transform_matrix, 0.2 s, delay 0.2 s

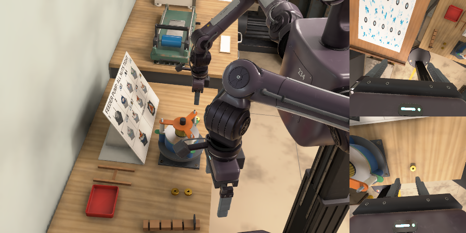R 282 -492 154, 0 0 -100, -26 -97 0, 42. L 415 297 541, 0 0 -100, 0 -100 0, 110. Base. Camera 611 836 1245, -13 -74 -66, -99 14 4
right matrix: 0.966 -0.260 -0.003 0.282 -0.260 -0.966 -0.001 -0.492 -0.003 0.002 -1.000 0.154; gripper: 0.042
left matrix: 1.000 0.000 -0.002 0.415 0.000 -1.000 0.002 0.297 -0.002 -0.002 -1.000 0.541; gripper: 0.110
base: 0.000 0.000 0.000

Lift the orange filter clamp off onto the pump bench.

right matrix: 0.966 -0.260 -0.007 0.313 -0.260 -0.966 0.004 -0.433 -0.008 -0.002 -1.000 0.217
left matrix: 1.000 0.000 -0.002 0.415 0.000 -1.000 0.000 0.297 -0.002 0.000 -1.000 0.541
